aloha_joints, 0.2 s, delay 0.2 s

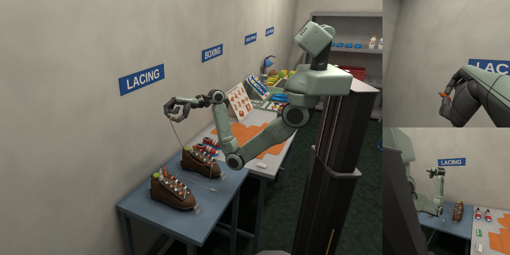R joints 32 34 130 48 -90 16, 639 -95 496, 57 48 -67, 80 -14 58, 0, tips 23 44 129, 25 67 131, 8 54 76, -14 52 67. Torso joints 654. Base. Camera 508 1066 1002, 2 -90 -43, -100 -2 -1
[0.551, 0.592, 2.267, 0.841, -1.571, 0.286, 0.00, 0.023, 0.044, 0.129, 0.025, 0.067, 0.131, 0.008, 0.054, 0.076, -0.014, 0.052, 0.067, 0.654, 0.000, 0.000, 0.000]

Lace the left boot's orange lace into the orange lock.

[0.382, 0.509, 2.141, 0.609, -1.451, 0.286, 0.00, 0.024, 0.057, 0.124, 0.028, 0.052, 0.121, 0.008, 0.054, 0.076, -0.014, 0.052, 0.067, 0.654, 0.000, 0.000, 0.000]
